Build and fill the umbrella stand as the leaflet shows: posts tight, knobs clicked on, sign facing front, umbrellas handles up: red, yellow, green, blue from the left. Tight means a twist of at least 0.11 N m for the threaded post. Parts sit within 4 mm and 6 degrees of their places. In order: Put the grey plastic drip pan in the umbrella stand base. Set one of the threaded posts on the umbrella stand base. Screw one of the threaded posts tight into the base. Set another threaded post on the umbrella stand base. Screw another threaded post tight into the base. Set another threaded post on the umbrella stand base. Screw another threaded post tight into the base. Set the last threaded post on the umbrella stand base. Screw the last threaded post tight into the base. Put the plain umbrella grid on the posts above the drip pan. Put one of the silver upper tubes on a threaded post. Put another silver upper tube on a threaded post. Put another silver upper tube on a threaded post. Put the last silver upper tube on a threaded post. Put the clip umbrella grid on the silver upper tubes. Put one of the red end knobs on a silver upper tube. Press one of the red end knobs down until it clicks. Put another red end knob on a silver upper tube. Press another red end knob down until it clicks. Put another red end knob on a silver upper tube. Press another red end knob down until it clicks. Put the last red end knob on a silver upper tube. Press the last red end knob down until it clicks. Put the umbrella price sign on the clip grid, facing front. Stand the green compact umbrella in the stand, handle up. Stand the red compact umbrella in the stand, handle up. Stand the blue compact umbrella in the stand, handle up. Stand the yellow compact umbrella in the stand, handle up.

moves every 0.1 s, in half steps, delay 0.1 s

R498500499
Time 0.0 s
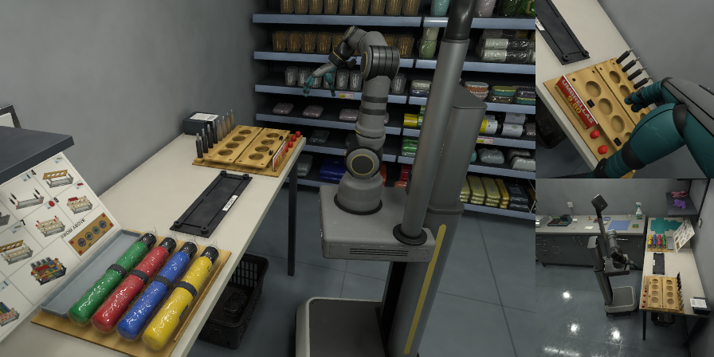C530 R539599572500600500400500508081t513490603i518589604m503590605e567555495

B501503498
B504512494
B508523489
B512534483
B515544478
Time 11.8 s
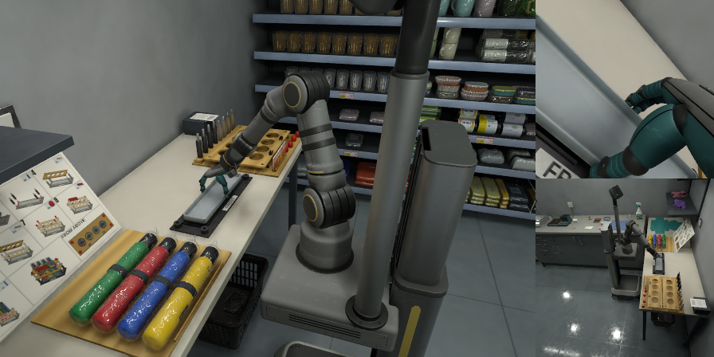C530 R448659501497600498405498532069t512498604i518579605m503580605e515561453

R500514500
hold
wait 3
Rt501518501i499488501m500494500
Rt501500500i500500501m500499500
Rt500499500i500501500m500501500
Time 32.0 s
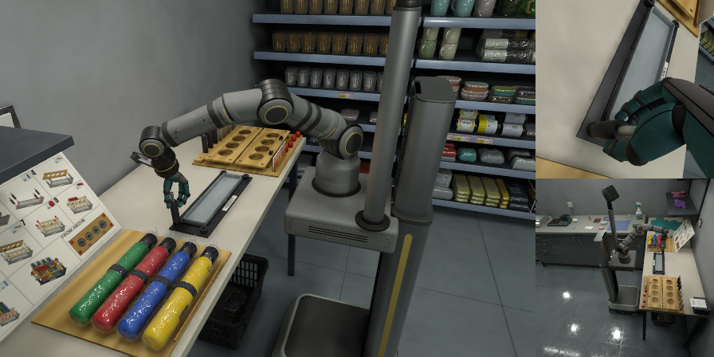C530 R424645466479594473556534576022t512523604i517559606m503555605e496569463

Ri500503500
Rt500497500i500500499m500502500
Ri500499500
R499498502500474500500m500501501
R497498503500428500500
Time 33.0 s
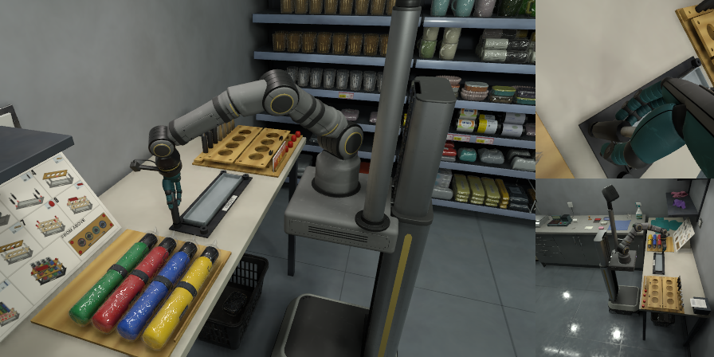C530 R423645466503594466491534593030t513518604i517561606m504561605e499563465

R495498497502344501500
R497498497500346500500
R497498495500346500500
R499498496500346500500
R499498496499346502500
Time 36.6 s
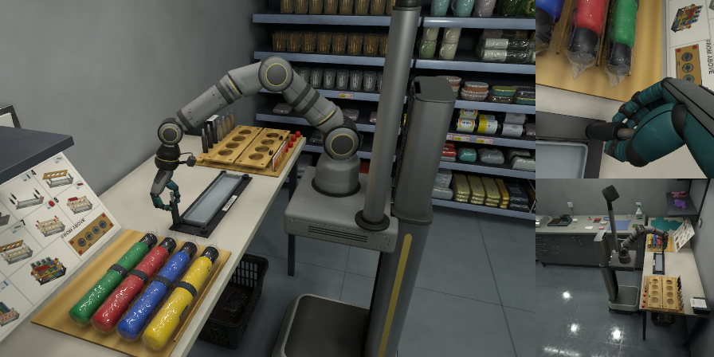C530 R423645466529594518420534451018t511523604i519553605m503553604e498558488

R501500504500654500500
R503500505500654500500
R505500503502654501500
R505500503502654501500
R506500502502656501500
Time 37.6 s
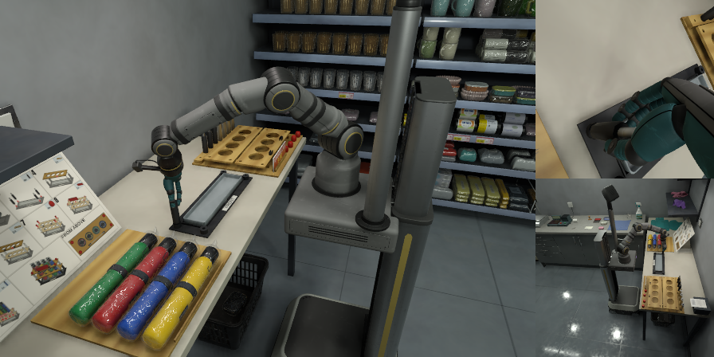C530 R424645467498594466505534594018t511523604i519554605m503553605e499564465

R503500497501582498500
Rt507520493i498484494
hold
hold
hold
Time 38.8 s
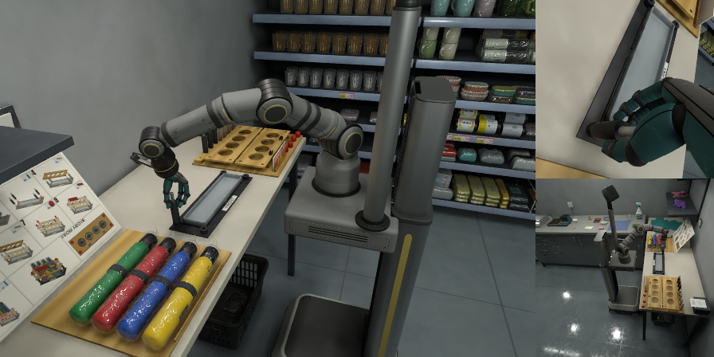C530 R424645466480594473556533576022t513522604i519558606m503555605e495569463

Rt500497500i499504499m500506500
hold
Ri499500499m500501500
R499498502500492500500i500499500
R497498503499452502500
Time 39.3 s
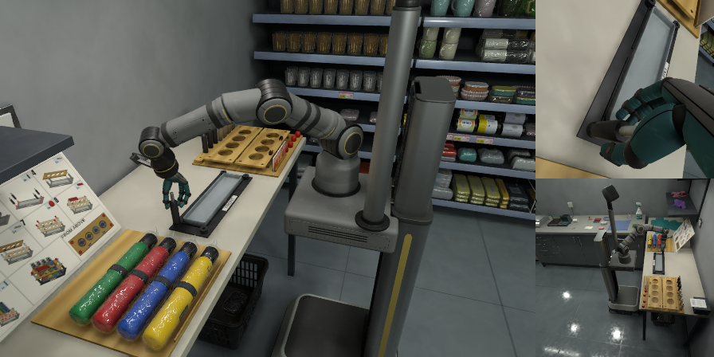C530 R424645466480594473556533576030t513518604i518561605m503561605e495569463

R495498503499406502500
R495498503500370500500
R493498502500354500500
R494498500500348500500
R494498498500346500500
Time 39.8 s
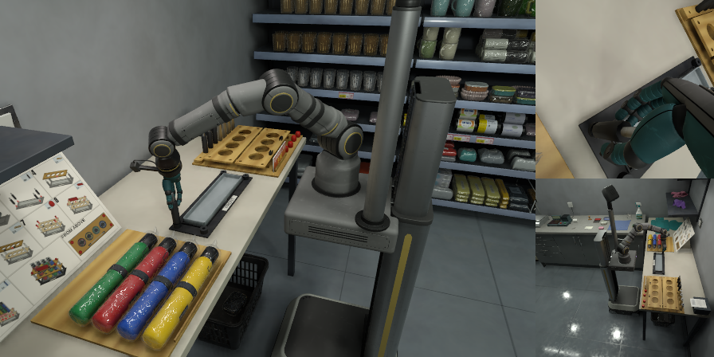C530 R423645466503594466492534594030t513518604i518560605m503560605e499564465

R494498498502344501500
R495498497502344501500
R497498495501344502500
R499498496499346502500
R499498496500346500500
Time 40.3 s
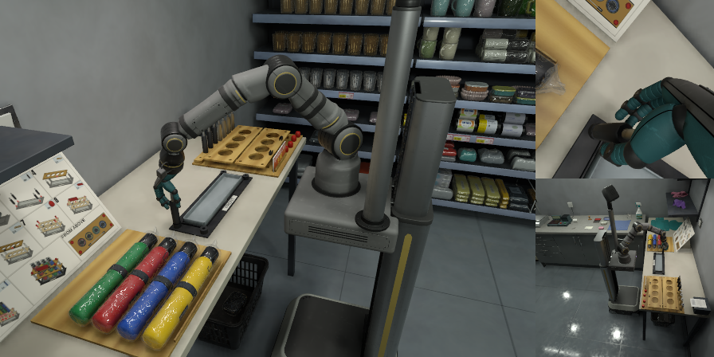C530 R423646465532594487413534535030t513518604i518560605m503560605e501557474

R499498496500346500500
R501498496500346500500
R503498497498346501500
R505498497498346499500e469532556
R505498497498346499500
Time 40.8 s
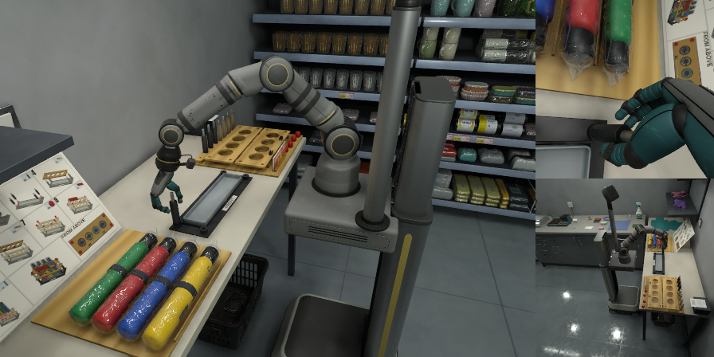C530 R423646465526594523428535440030t513518604i518560605m503560605e498559489

R506498500498344499500
R508498502498344499500
R507498504498344499500
R507498504498346499500
R507500506501346498500
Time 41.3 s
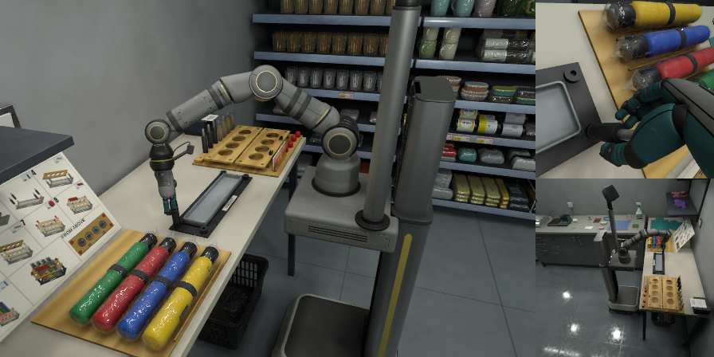C530 R424645465492594533521534408030t513518604i518560605m503560605e490567496

R506500508501354498500t500502500i499498500m501498500
R505500505501394498500t500504500i499496500m501496500
Ri500496500
R501498502500476500500t499504500i500496500m500496500
Rt499499500i500496500m500496500
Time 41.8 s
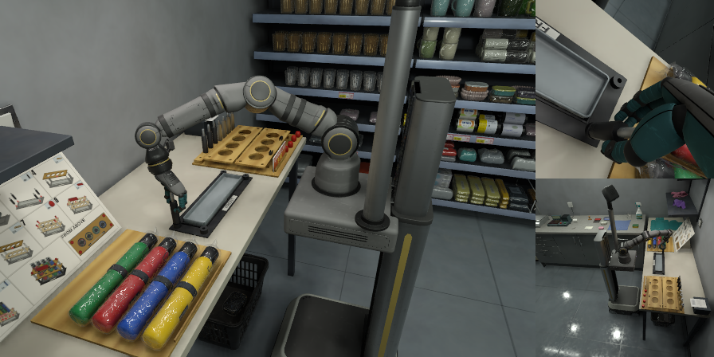C530 R424645465472594518579534449024t513521604i518557605m504557605e486574494

Ri500499500
Rt500505499i500497499m500501500
Rt501513497i500493498m500499499
R500500500500510500500t501512497
R499500498500550500500i500493498
R499500498500594500500i499492498
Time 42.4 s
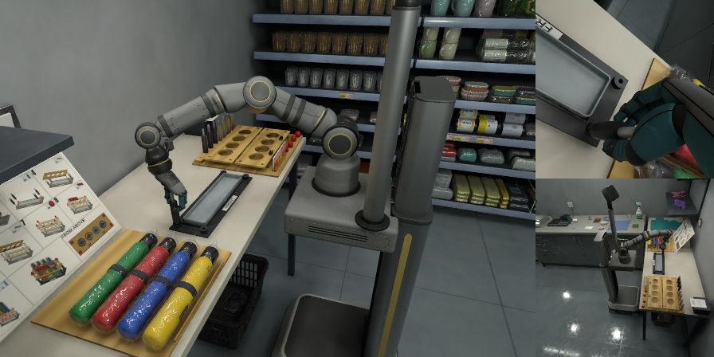C530 R424645465472594519579534448019t513523604i518555605m504554604e486575494

R497498497499630502500t501512497i499491498m500498500
R495498497499646502500t502514497
R492498498498652501500t503516496i499490497m500497499
R492498500498654499500t503519494i499488496m500496498
R494498500498656499500t504521493i499487495
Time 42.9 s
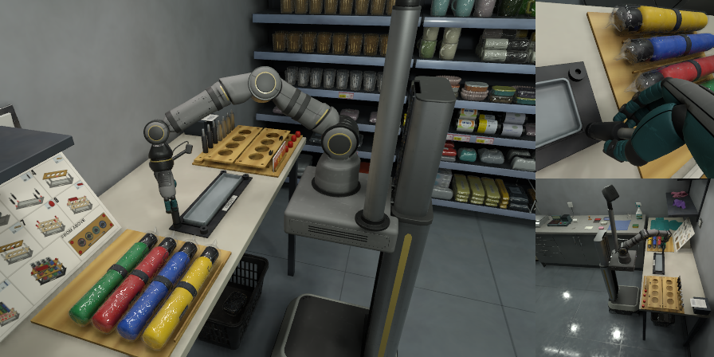C530 R423646465497594534507534406019t512523604i518554605m504553604e490568496

R493498502498656501500t504523492i499486495m500495498
R495498503499654502500
R495498505499654502500t505524491
R497498505500654500500
R498498506499654502500
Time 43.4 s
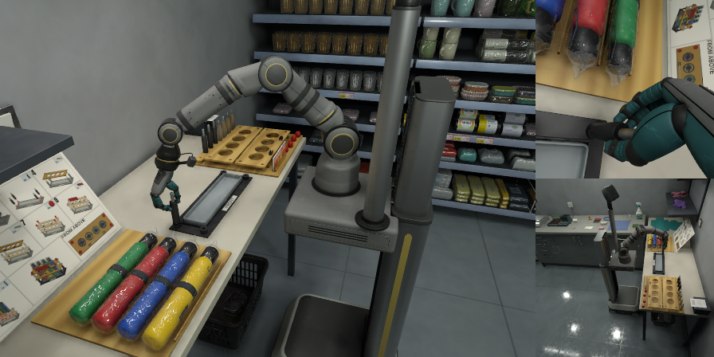C530 R423646466529594518420534450018t511523604i517554605m503553604e497559490

R500500506500654500500
R500500506500654500500
R503500505500656500500
R505500505502656501500
R505500503502654501500t506522492m501494498
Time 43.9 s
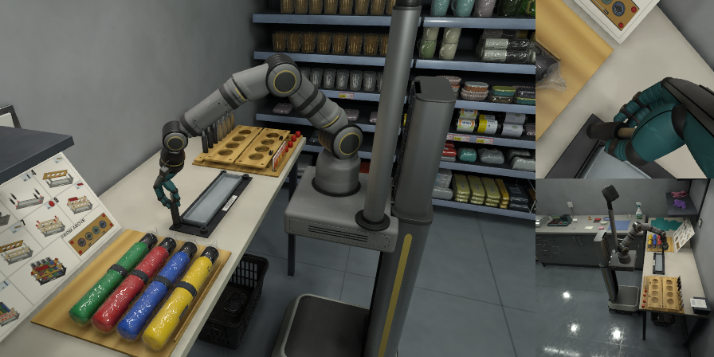C530 R423646466529594482419535548018t511524604i517554605m503554604e501557476

R506500502502654499500
R506500500501654498500
R506500500501654498500
R507500498500654500500
R507500496501646498500
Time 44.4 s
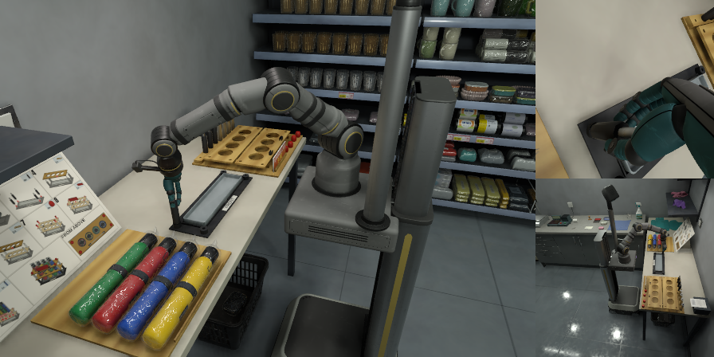C530 R424646467498594466505534594018t512524604i517555605m503554604e499563465

R505500497501606498500
R502500499501560498500
R501500498
hold
hold
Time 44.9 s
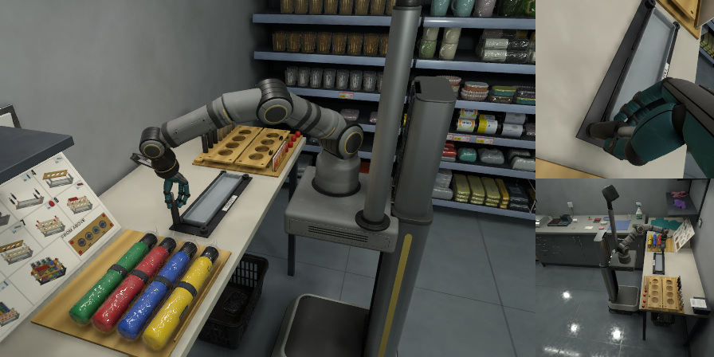C530 R424646466480594473556533576018t513524604i517555605m503554604e495569463

hold
Rt502511497i500492498m500496499
Rt499500500i500499500m500499500
Rt500499500i500501500m500501500
Rt500498500i500501500m500502500
Rt500498500i500502500m500503500
Rt500497500i500502500m500503500
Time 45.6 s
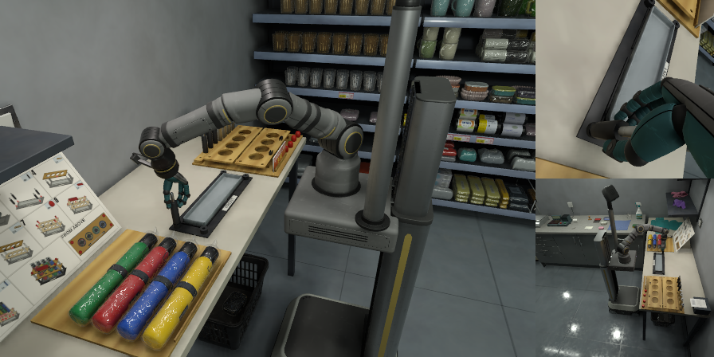C530 R424646466480594473556533576022t512522604i518558606m503555604e495569463

Rt500497500i499503500m500504500
Rm500502500
hold
Rt501499500
R499498504500474500500i501500499m500501500
R497498505500428500500i501500500m500501501
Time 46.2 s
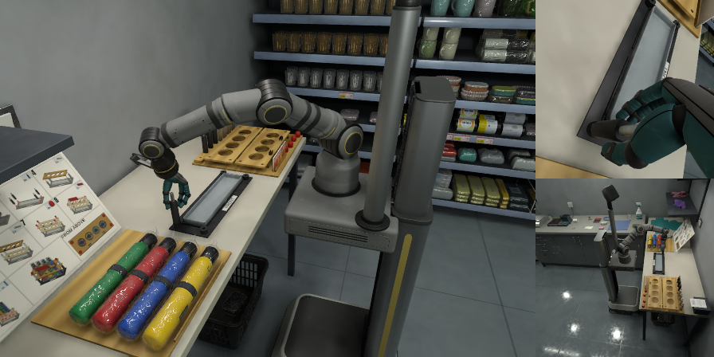C530 R424646466480594473556533576028t512519604i517561606m503559604e495569463

R495498505498386499500t500499500
R493498502500360500500
R493498502500350500500m500501500
R494498498500346500500
R495498497500344500500
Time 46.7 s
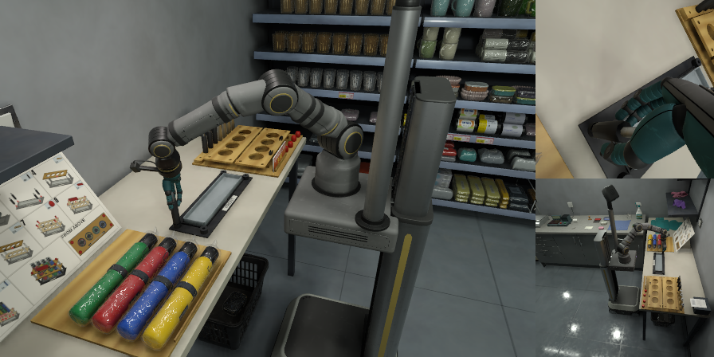C530 R423646466504594466491534594030t513518604i518561606m503560605e499563465

R495498497499344502500
R495498497499346502500
R497498497499346502500
R499498496499346502500
R499498496499346502500
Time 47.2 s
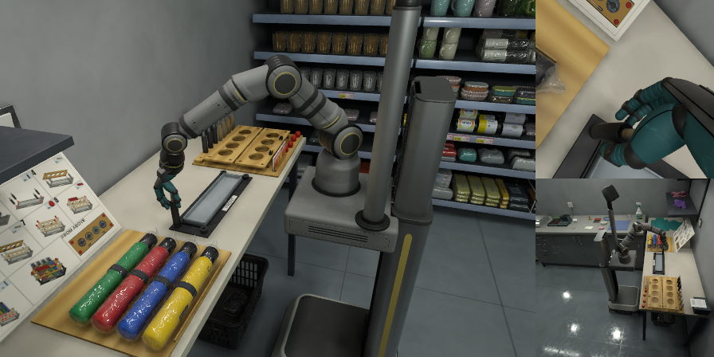C530 R423646465532594487413535535030t513518604i518561606m503561605e501557476

R501498496499346502500
R503498497500346500500
R503496497500346500500
R505498497498344499500
R507498498498344499500
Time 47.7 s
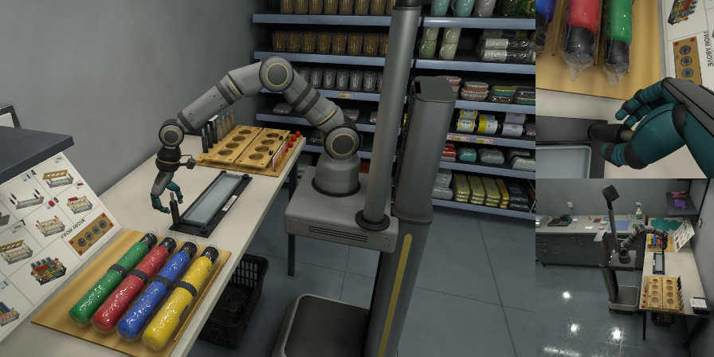C530 R423646465526594523428535440030t513518604i518561606m503561605e497559490

R508498500498344499500
R508498502498346499500
R507498504498346499500
R507500506500346500500
R506500508500346500500
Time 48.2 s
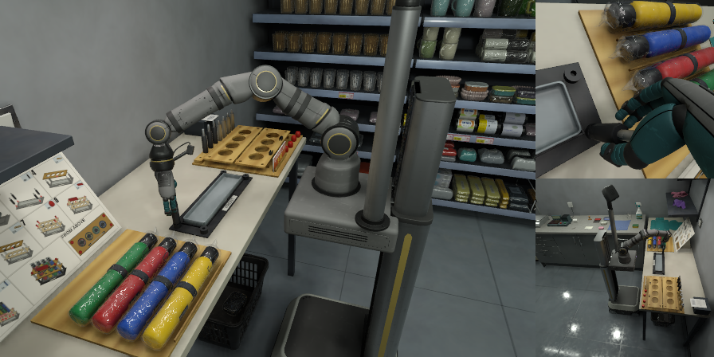C530 R424646465492594533521534408030t513518604i518561606m503561605e490569496

R505500505501372498500t500504500i500494500m500495500
R503500505501418498500
Ri500494500m500495500
Rt500503501i500499500m500495500
Rt500504500i500496499m500499500
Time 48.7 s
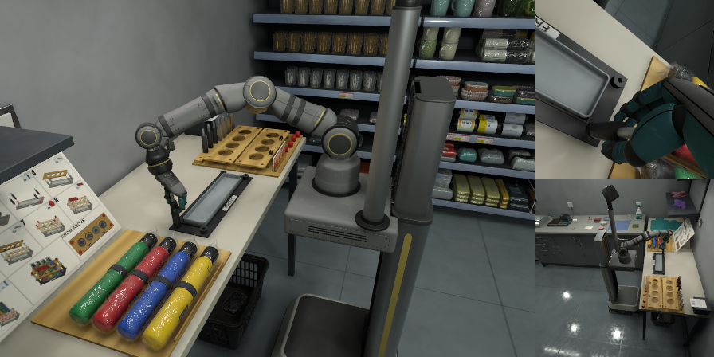C530 R424646465472594518579534449023t513521604i518556606m503556605e486575495

Rt501511497i500491497m500498498
Rt501512496i499490497m500498498
Rt501514496i499488497m500496499
R500498500500526500500
R499498498499572502500t501515496i500487497m500497500
R497498497499614502500t501517495i500487496m501496499
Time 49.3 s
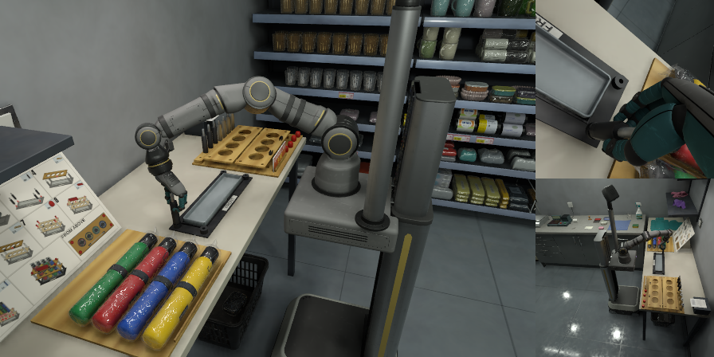C530 R424646465472594519579534448018t513523604i518554606m503552604e486575495

R495498497500640500500t502518495
R492498498500650500500e531454500
R494498500498654499500t503517495i498489496e536448491
R494498500499656502500t504520494i498488496m500496498
R495498503499656502500t505522493i498486495m500495498
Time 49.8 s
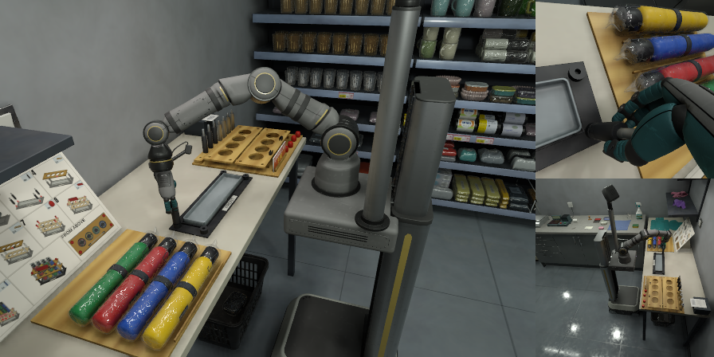C530 R423646465498594534508534406018t511522604i519553605m504552605e490568496

R495498503499654502500t505524491i498485494m500494497
R497498505498654501500
R497498505498654501500t506524491
R498498506500654500500
R498498506500654500500
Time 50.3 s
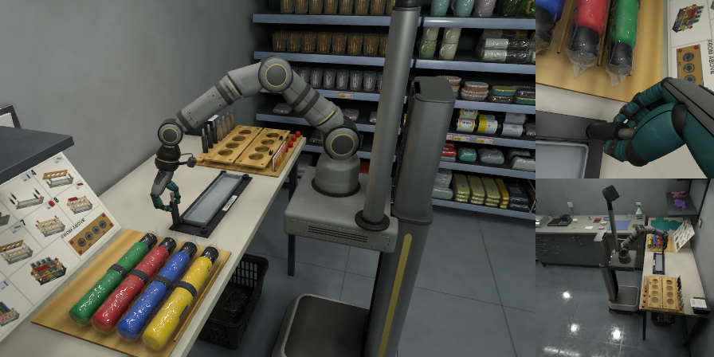C530 R423646466529594518420534450018t511523604i517554605m503553604e498558488

R501498504500654500500
R503498505500656500500
R505498505502656501500
R505498503502656501500
R506498502502654501500
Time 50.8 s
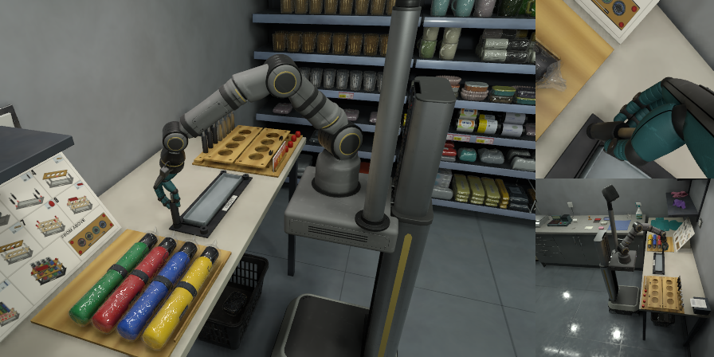C530 R423646466530594482419535547018t512523604i517554605m503553604e501557474

R506498500500654500500
R506498500501654498500
R509500498501654498500
R509500496501656498500t509522492i500483494m501491497
R509500496501630498500
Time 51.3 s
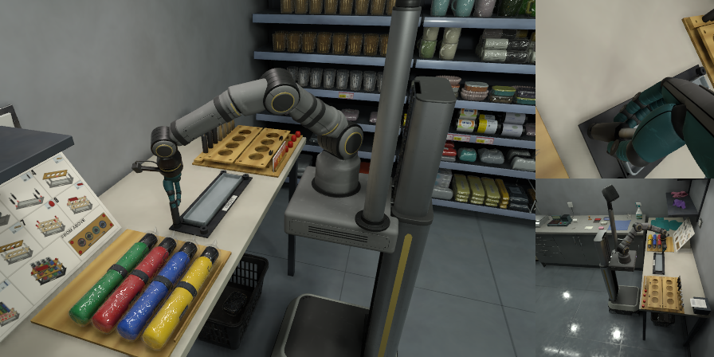C530 R423646467498594466504534594018t507524604i517554605m503555604e499564464

R505498495499584498500t514522492m501490496
hold
Rt518521493i498487495m500489495
Rt520520493m500488495
R503498497
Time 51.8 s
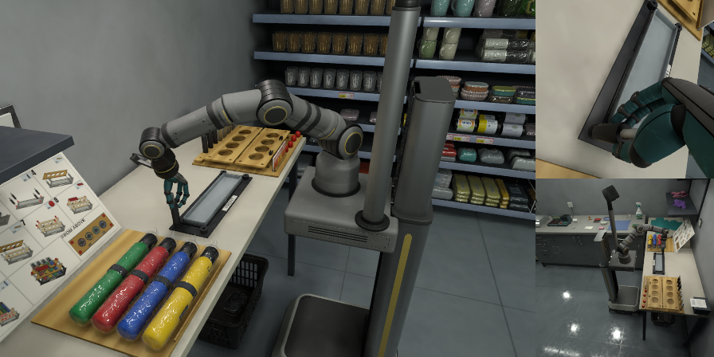C530 R423646467480594473555533577015t503526603i520552605m504556605e495570462

Rt512515496i497490497m500491497
Rt505505499i498497499m500497499
Rt500499500i499500500m500501500
Rt500498500i500501500m500501500
Rt501498500i500501499m500502500
Rt501497500i500502499m500502500
Rt502494501i500506500m500506500
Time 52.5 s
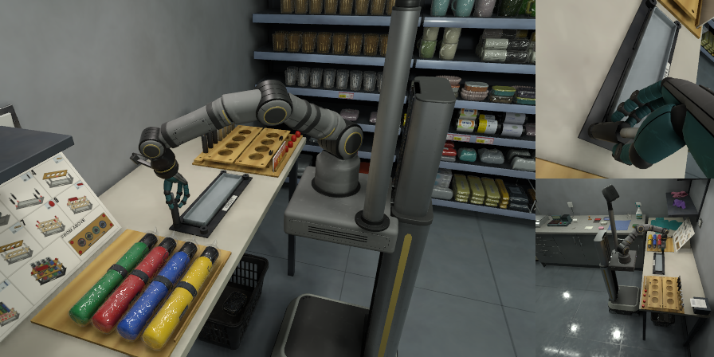C530 R423646466480594473556534576019t503524603i521555606m504557605e495570463

Rt505493501i499508500
Rt507494501i497508500m500503500
R501500502t507496501i497503500
R501494502
R501468502
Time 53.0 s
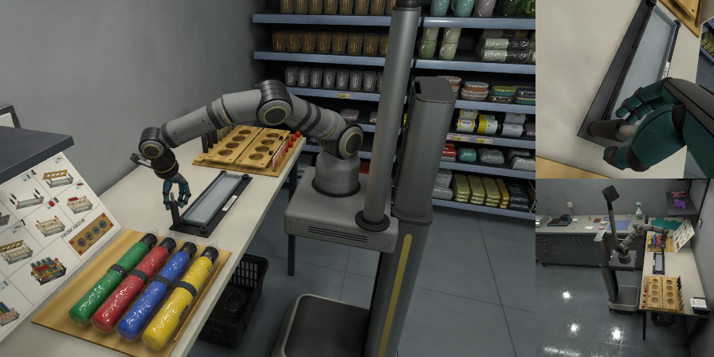C530 R424646466480594473556534576034t510517604i519564605m504563605e495570463

R500438508500498500500t501500500i500499500
R500422531504486501500
R502424563506472502500t501500500
R503446604510454503500
R503470637513440506500
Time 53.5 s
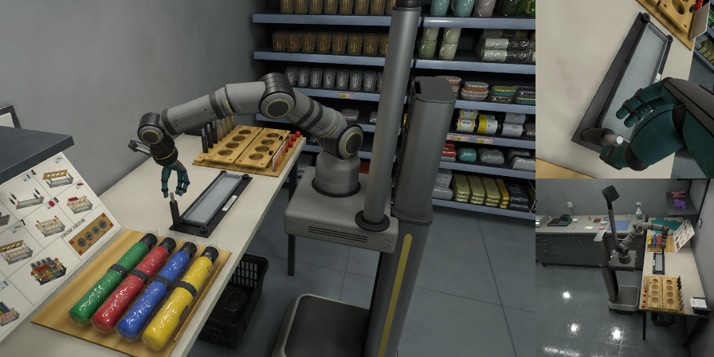C530 R424636470482594473550533580034t512516604i518563605m504563605e498565465

R503488658515428506500
R505496669517422505500
R505498675517420505500
R505498677517420505500
R506498678519418505500
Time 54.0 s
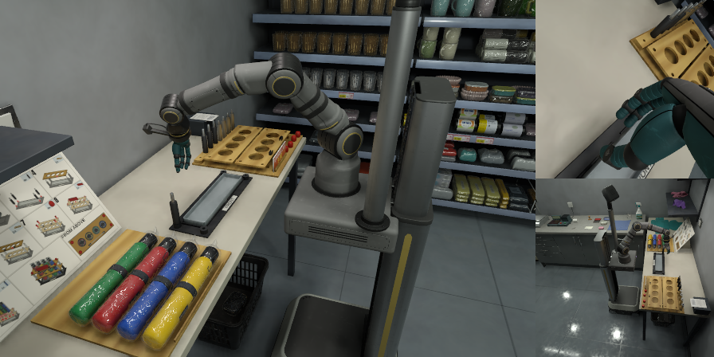C530 R424632500491596475506526596035t513516604i518563605m504563605e503556474

R506498678519418507500
R506500678519418507500
R506500678519420507500
R506500680519420507500
R506498680519420507500
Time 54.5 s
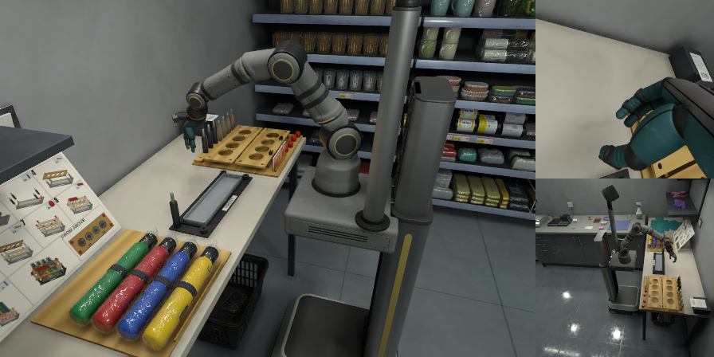C530 R426632536500599484451514586035t513516604i518563605m504563605e506552490

R506498680517420507500
R505496677517420507500
R506496665514426508500
R506496642512436509500
R505496599508458508500
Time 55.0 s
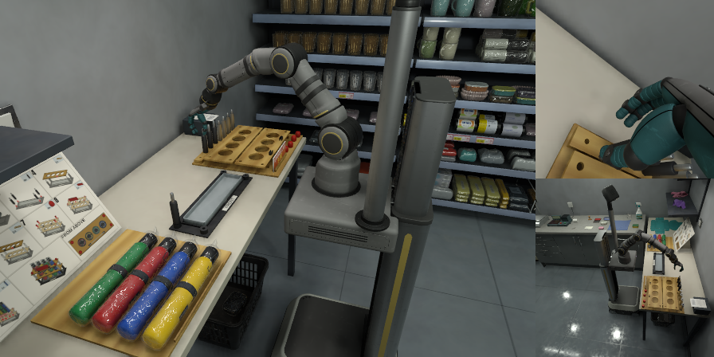C530 R427632571503600496412505548035t513516604i518563605m504563605e508558518

R504496555
hold
hold
hold
hold
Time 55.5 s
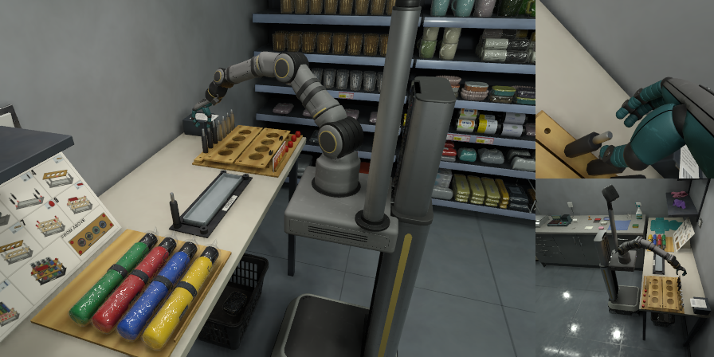C530 R427632583500600500405500531035t513516604i518563605m504563605e510565529

R500520500
R500540500
R499558502
R499564502
R499562502
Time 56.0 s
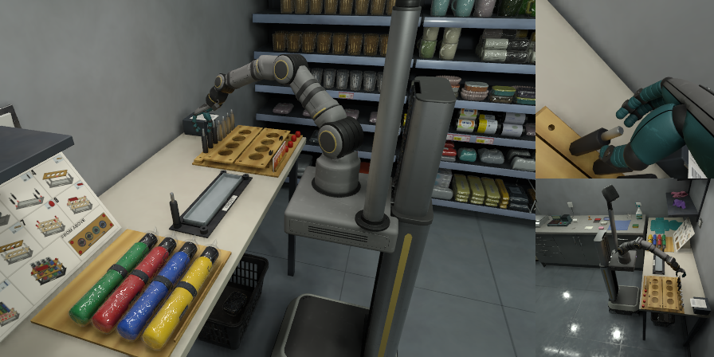C530 R427638583500600500405500531035t513516604i518563605m504563605e510566530

R500554500
R500536500
hold
hold
Rt500502500i500497500m500498500
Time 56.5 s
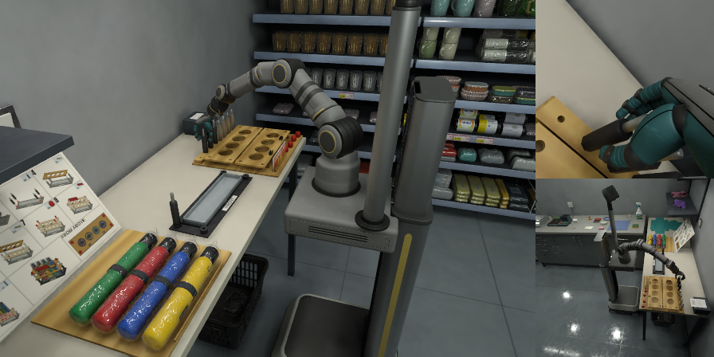C530 R427647584500600500405500531035t513516604i518563605m504563605e509570532

Rt500508500i500491500m500492500
R500500500t500511500i500489500m500489500
Rt500504500i500497500m500499500
Rt501512497i499492498m500497499
Rt502522492i499486494m500495497
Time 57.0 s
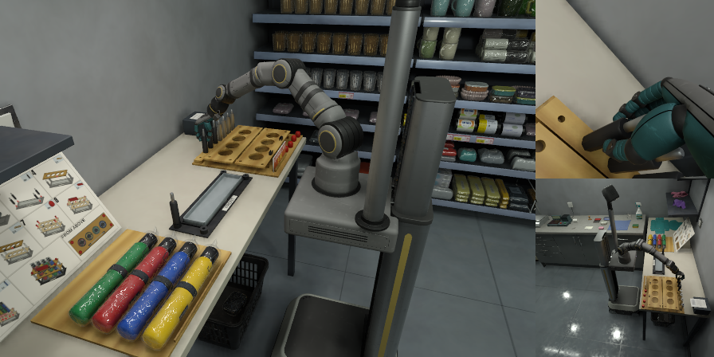C530 R427647584500600500405500531020t512523604i518555606m503556605e509570532

Rt503527489i499482492m500491496
Rt503524490i499481492m500493497
Rt504525490i499480493m500492498
hold
hold
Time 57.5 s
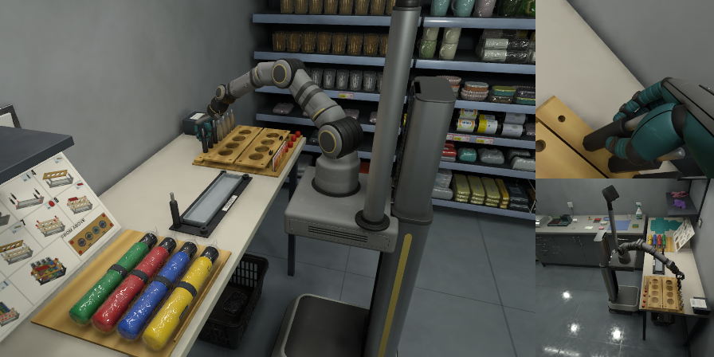C530 R427647584500600500405500531015t512526604i519554605m503553604e509570532

Rt504525489i498481492
hold
hold
Rt505524490i497482492m501494497
R501500498
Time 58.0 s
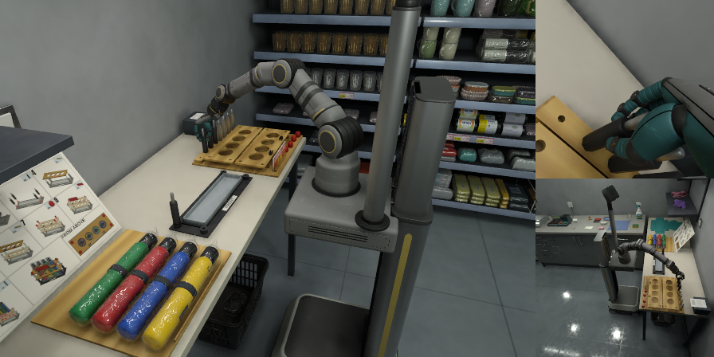C530 R427647584500600500405500531014t511526604i520553605m503552604e509570532

Rt505523491i497483493
Rm501495498
Rt504520492i497484494m501496498
Rt504516494i498486495m500497499
Rt504517494
